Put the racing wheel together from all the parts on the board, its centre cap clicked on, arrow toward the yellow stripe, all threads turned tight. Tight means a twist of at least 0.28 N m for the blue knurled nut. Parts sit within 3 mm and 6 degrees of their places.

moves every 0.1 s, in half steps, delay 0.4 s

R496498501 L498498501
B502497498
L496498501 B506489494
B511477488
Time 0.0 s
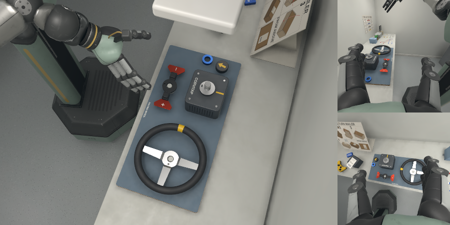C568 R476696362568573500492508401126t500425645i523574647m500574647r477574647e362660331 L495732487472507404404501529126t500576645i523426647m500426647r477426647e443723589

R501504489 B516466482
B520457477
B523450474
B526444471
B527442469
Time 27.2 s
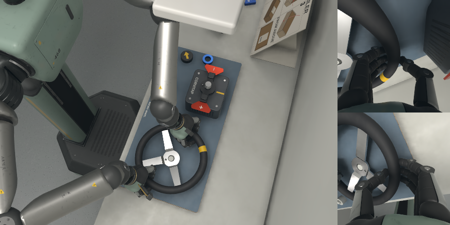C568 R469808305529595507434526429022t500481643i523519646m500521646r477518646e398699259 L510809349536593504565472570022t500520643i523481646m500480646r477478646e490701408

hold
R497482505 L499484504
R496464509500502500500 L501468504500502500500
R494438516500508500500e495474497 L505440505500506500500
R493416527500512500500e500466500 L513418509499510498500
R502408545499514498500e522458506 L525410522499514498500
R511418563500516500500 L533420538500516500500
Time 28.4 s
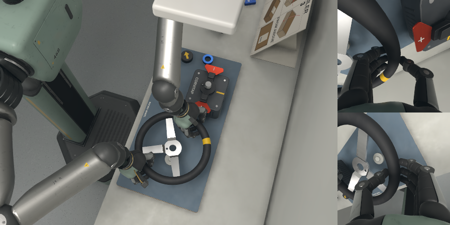C568 R469787314530595504427526437022t500481644i523518646m500520646r477518646e403689260 L516788353536593499573472563022t500520643i523481646m500481646r477478646e496686419

R531466597499516498500e599468587 L550464567499516498500
R533470597501516498500e586466593 L549468565500516500500
R536470600502518499500e579454605 L552470567502516499500
R535472598500518500500e568458610 L550474567502516499500
R535474598499516498500e556460613 L549476565499514498500
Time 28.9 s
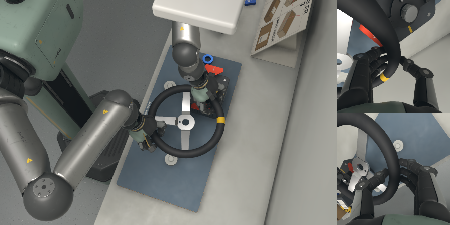C568 R479775339530595499417526450022t500481644i523518646m500520646r477518646e432679276 L531777370535593493582472550022t500520643i523481646m500481646r477479646e501676441

R535480596501516498500e543464612 L547482564499514498500
R534486592501516498500e537482606 L546486560499514498500
R527504574501512498500e531510581 L536504548500512500500
R519518553502510499500e525524560 L526518532502510499500
R509522525502506499500e515524533 L512522513502506499500
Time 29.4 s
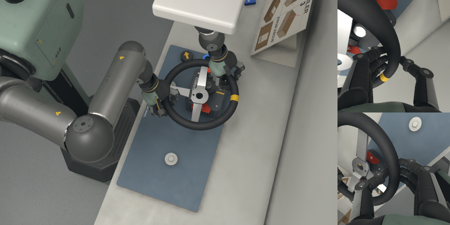C568 R489769365530595494411526463022t500481644i523518646m500520646r477518646e453668305 L545770388534593488589472537022t500520643i523481646m500481646r477479646e501671461

R500518506501504498500t500520491i500487495e509516516 L501518498
Re504508505 L496506495499500498500
R494498500 L493498498
hold
hold
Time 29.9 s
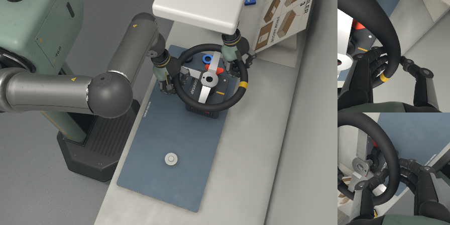C568 R496772383529595491407525474022t500481644i523518646m500520646r477518646e461669326 L555773399532593484593473526022t500520643i523481646m500481646r477479646e501673471

R498496499
hold
R496498495 L496496495
R496498493 L494496493
R496498495 L494496493
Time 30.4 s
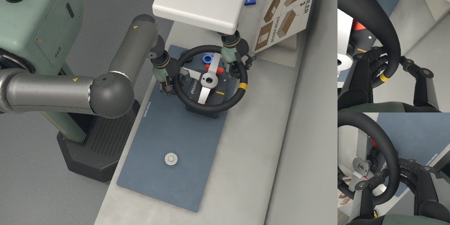C568 R496773383529595491407526474022t500481644i523518646m500520646r477518646e461669326 L554774399532593484593472526022t500520643i523481646m500481646r477479646e501674471

hold
hold
R494504500499500498500 L491500498
R491510498 L489504499499498498500
R491510498499498498500 L491508498
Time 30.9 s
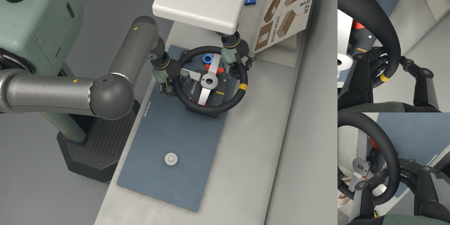C568 R496773382529595491407526474022t500481644i523518646m500520646r477518646e461670325 L554775398532593484593472526022t500520643i523481646m500481646r477479646e501674470

R496508499 L493508498
R498508499 L495508497
R498510499 L496508499
R498512499 L496512499
R496514499 L496514499
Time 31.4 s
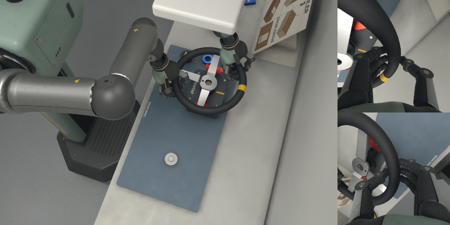C568 R495776382530595491407527474022t500481644i523518646m500520646r477518646e462671326 L554776398533593484592472526022t500520643i523481646m500481646r477479646e501675470

R496516499 L496514499
R498514501 L496512499
R498510501 L496512499
R496508499 L496508499
R496506499 L496504499
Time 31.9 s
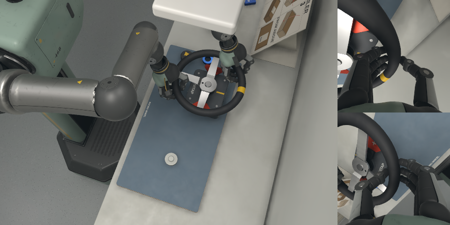C568 R495780382530595491407527474022t500481644i523518646m500520646r477518646e462674326 L553781398533593484592472526022t500520643i523481646m500481646r477479646e502678470

L495500497
R498502499 L496502499
hold
L496500499
hold
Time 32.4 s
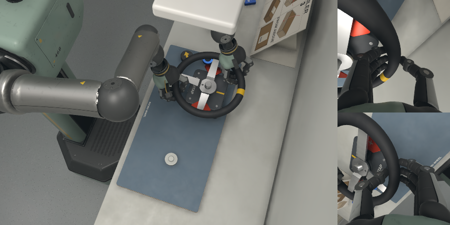C568 R495783382530595491407527474022t500481644i523518646m500520646r477518646e463676327 L554784398533593484592472526022t500520643i523482646m500481646r477479646e502680469

R498504501t500515495i500490496m500490497r500492498 L496502499500500500500t500485495i500509497m500507498r500510497
R498502501t500505498i500496499m500496499r500497499 Lt500495498i500503499m500503499r500503499
Rt500499500i500500501m500501500r500501500 L496500499t500501500i500499500m500499500r500499500
Ri500501500
R499500498m500501500r500501500 Li500499500m500499500r500499500
Rt500499500i500501500m500501500r500501500 Lt500500499i500499500m500499500r500499500
R496498499t500497500i500503500m500503500r500503500 L496494501t500502500i500497500m500497500r500497500
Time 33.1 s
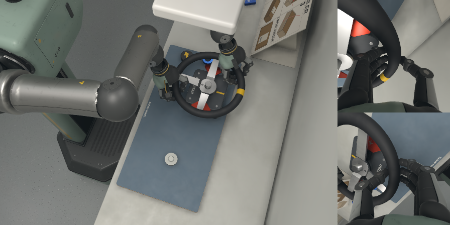C568 R495783382530595491407527474023t500480644i523518645m500520646r477518646e463676327 L553784398534593483592471526022t500521644i523482646m500481646r477479646e502680469

R491492498t500492500i500508500m500507500r500508500 L492484502501500502500t500507500i500491500m500492500r500493500
R487484497t500488501i500511501m500509500r500511501 L486472508503502503500t500513501i500488501m500489501r500490500
R478470489502500499500t500487501i500512501m500511500r500513501 L471452524505506505500t500515501i500487501m500487501r500489500
R470460481504500501500t500487501i500512500m500511500r500512500 L456438545507508509500i500489500m500489500r500491500
R464454468504500501500t500487500i500512500m500511500r500512500e478466450 L446442569507508511500i500493500m500493500r500494500e473460559
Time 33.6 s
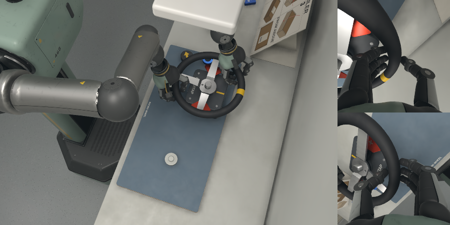C568 R495784382530595491407527474027t500478644i523521646m500523647r477520646e463676327 L553784398533593484592472526027t500524644i523480646m500479646r477477646e502680469

R464456458504500501500t500487500i500512500m500511500r500512500e471466441 L440456585508510512500t500503500m500496500e469468569
R466458451506500500500t500487500i500512500m500512500r500512500e467470432 L437472594508510514500t500501500e465482576
R467462449506500500500t500487500i500512500m500512500r500512500 L439490594508510514500e467506577
R467464449504498501500t500491500 L445524586508510514500e476532565
R467464447504498501500 L454558573508510514500
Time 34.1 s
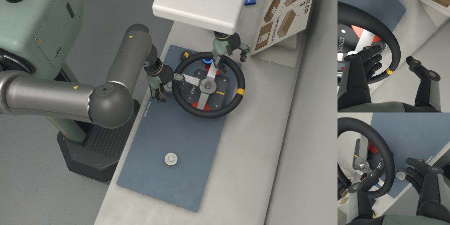C568 R489776378530595493407528474058t500462645i523538647m500538647r477537647e460670320 L545772408527595486595476520057t500539645i523464647m500464646r477464647e498672480

R467464447504500501500 L469588546508510514500
R469464446504500501500 L484606519508510514500e524564483
R471468448505500503500 L494608502508510512500
R473472454504500501500 L497598497505508511500
R476480467504500501500 L497570497502506508500
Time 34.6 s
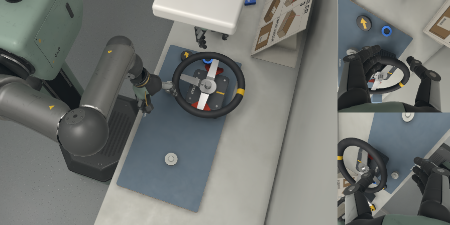C568 R481765365530595498408529474088t500447645i523553647m500552647r477552647e449663301 L530775432513599491599488510060t500539645i523463647m500462647r477462646e490674499

R484486480 L498542499501504504500
L498518501
R496498499
hold
hold
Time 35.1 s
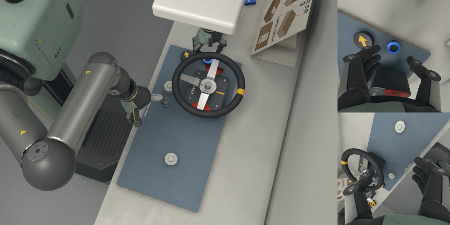C568 R474757352530595503408529476089t500446645i523553647m500553647r477553647e435661285 L528801434501600495600499501060t500539645i523463647m500462647r477462646e496689492

hold
R498498499
hold
R498496501 L498496501
hold
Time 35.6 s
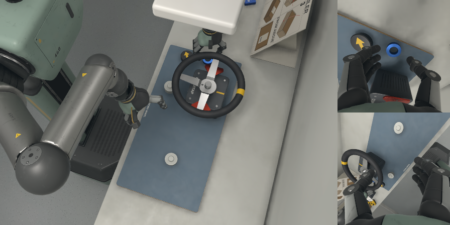C568 R473757351529596503407529476089t500446645i523553647m500553647r477553647e433661284 L528804434500600496600500500060t500539645i523463647m500462647r477462646e497690491

L498498501
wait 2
L498512501t500497500i500504500m500503500r500503500
L496526501t500495500i500505500m500505500r500505500
L496536501i500505500m500505500
L499538498t500495500i500505500m500505500r500505500
L498532499t500495500i500505500m500505500r500505500e504528491
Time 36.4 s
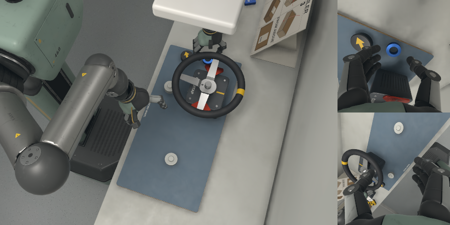C568 R473756351529596503407529476089t500446645i523553647m500553647r477553647e433660284 L528804434500600496600500500060t500539645i523463647m500462647r477462646e497690491

L498520499t500495500i500505500m500505500r500505500e503528495
L498508501t500495500i500505500m500505500r500505500
L498502501t500495500i500505500m500505500r500505500
Lt500501500i500505500m500501500r500505500
Li500505500r500505500
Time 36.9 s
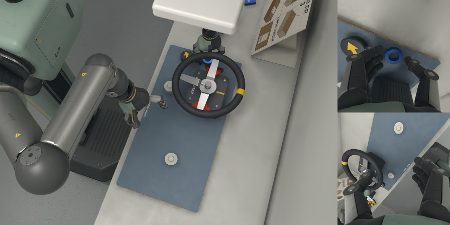C568 R473756351529596503407529476089t500446645i523553647m500553647r477553647e433660284 L528813434500600496600500500048t500534645i523469647m500469647r477469647e498696489

Li500505500r500505500
L498498501i500505500r500505500
Li500505500r500505500
Li500505500r500505500
Li500505500r500505500
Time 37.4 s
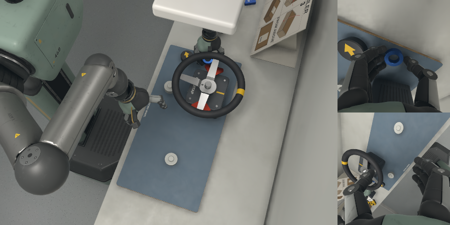C568 R473756351529596503407529476089t500446645i523553647m500553647r477553647e433661284 L528814434500600496600500500043t500532645i523477647m500471647r477476647e498698489

Li500506500r500505500
Li500500499r500505500
Lt500496499i500503498m500503499r500502499
Lt500485496i500507497m500508498r500505497
Lt500476493i500512496m500512497r500509496
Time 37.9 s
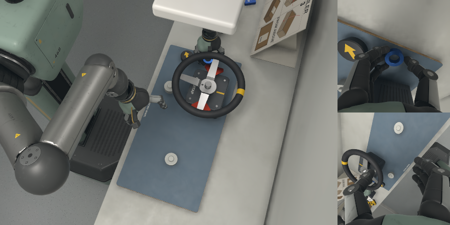C568 R473756351529596503407529476089t500446645i523553647m500553647r477553647e433661284 L528814434500600496600500500044t500533645i523483647m500471647r477483647e498698490

Lt500481495i500510497m500508498r500508497
Li500510497m500509498r500508497
L498496499500498500500t500482495i500511497m500510498r500509497
L499484502500492500500i500511496
L498468507500484500500t500481495
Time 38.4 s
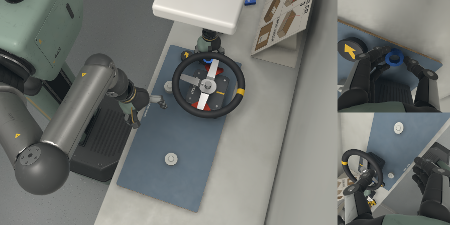C568 R473756351529596503407529476089t500446645i523553647m500553647r477553647e433661284 L528814434500600496600500500040t500531644i523485646m500473646r477486646e498698490

L497444513501466502500i500512496m500511498
L497424519501450502500t500480494m500511497r500510497
L500410521501440502500t500479493i500512495m500512496r500511496
L499404519502436501500t500476492i500513494m500513496r500512495
L497400511502432501500i500514495e489460513
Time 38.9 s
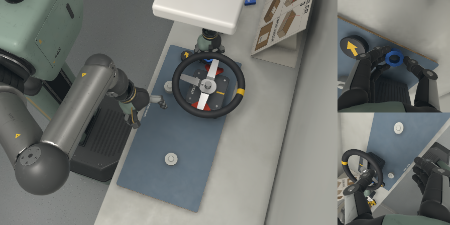C568 R473756351529596503407529476089t500446645i523553647m500553647r477553647e433661284 L528811435500600496600500507039t500530644i523485647m500473646r477486646e497696491

L496402501501432502500i500513495e493456504
L497408482501432502500r500511496e501446487
L494414462501434502500e507434467
L493430438501434502500e517434441
L492448417501432502500e525448425
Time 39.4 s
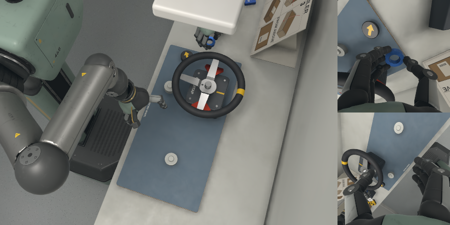C568 R473756352529596503407529476089t500446645i523553647m500553647r477553647e433660284 L528787440502600497581500559039t500530644i523486646m500474646r477486646e492687500

L491466407501430502500e529468415
L492478405500432500500e525472410
L492488403500432500500e524482406
L492494403500432500500e524500406
L490508403499432498500e519504403
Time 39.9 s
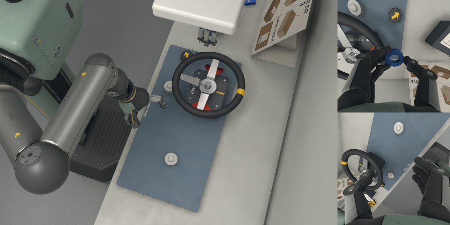C568 R473756352529596502407529476089t500446645i523553647m500553647r477553647e433660284 L527767427502600499531500595039t500530644i523486646m500474646r477486646e494672490

L491520409499432498500e513504403
L493540429498436499500e512524424
L495558454497442497500e513542449
L497554480499460498500
L499536496499476498500
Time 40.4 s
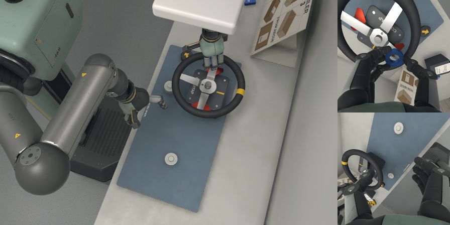C568 R473756351529596503407529476089t500446645i523553647m500553647r477553647e433660284 L525765401503600502467499595039t500530644i523486646m500474646r477486646e500668465

L499516502
hold
L496498501498500501500
hold
hold
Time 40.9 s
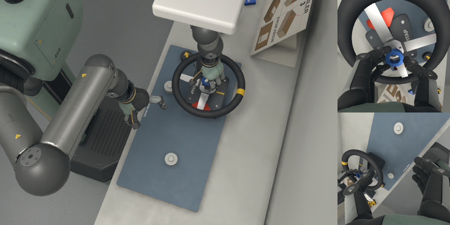C568 R473756351529596503407529476089t500446645i523553647m500553647r477553647e433660284 L525777389503600503430500571039t500530644i523486646m500474646r477486646e502676452

L502502499501500502500
L503506495
L499508496501500502500
L498508501
L499510502
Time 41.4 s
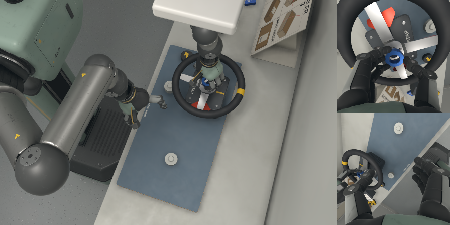C568 R473756351529596503407529476089t500446645i523553647m500553647r477553647e433660284 L525778389503600502429501570039t500530644i523486646m500474646r477486646e503676453

L498512501
L498514501
L498514501
L498510501
L498504501498504501500
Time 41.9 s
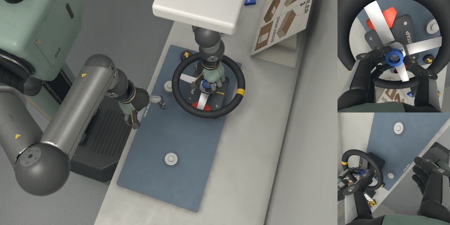C568 R473756351529596503407529476089t500446645i523553647m500553647r477553647e433660284 L525781389502600503429499570039t500530644i523486646m500474646r477486646e503678451

L496500499498522501500i500511496m500514496
L496500499500546500500
L496500499502574499500e496482487
L494500500501596498500
L494500500499606498500
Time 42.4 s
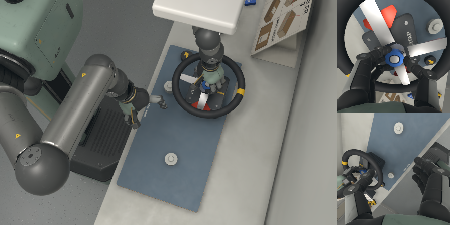C568 R473756351529596503407529476089t500446645i523553647m500553647r477553647e433660284 L525784389502600502430499571039t500530644i523486646m500474646r477486646e503680451

L494500500500610500500e493476491
L494500500502610499500e496484493
L494500500502610499500
L494500500500608500500e501502504
L494500502500610500500
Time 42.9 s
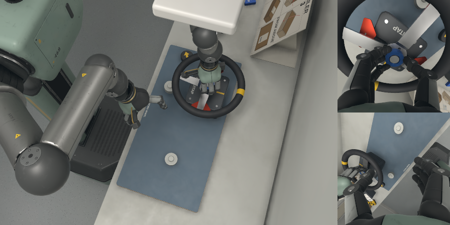C568 R473756351529596503407529476089t500446645i523553647m500553647r477553647e433660284 L525784389503600501493499600039t500530644i523486646m500474646r477486646e502675451

L494500502501608498500e502508506
L494500502501608498500
L494500502502608499500e502508501
L494500502501610498500
L496500501499610498500e502508499
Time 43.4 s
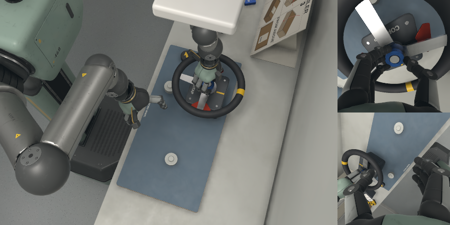C568 R473756351529596503407529476089t500446645i523553647m500553647r477553647e433660284 L525784389502600498581500558039t500530644i523486646m500474646r477487646e502672451

L496500501502608499500
L496500501502606499500e501508489
L496500501499608498500e503510495
L496500501499608498500e501504496
L496500501499610498500e501506489
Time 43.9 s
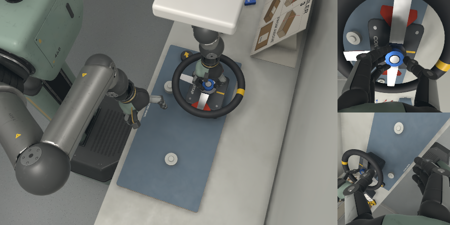C568 R473756351529596503407529476089t500446645i523553647m500553647r477553647e433660284 L525784390500600497592499462039t500531644i523486646m500474646r477487646e502673452

L498500501499608498500e501506487
L498500499499608498500e501506487
L498500499501608498500e501508487
L498502499502608499500
L496502499500610500500e497490480
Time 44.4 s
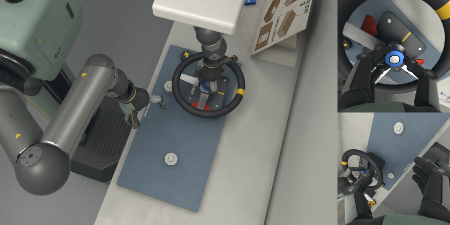C568 R473756351529596503407529476089t500446645i523553647m500553647r477553647e433660284 L525784390498600499517499401039t500531644i523486646m500474646r477487646e502673451

L496500499500606500500
L496502499500586500500
L496502499500562500500
L496500501500534500500
L496500501500512500500
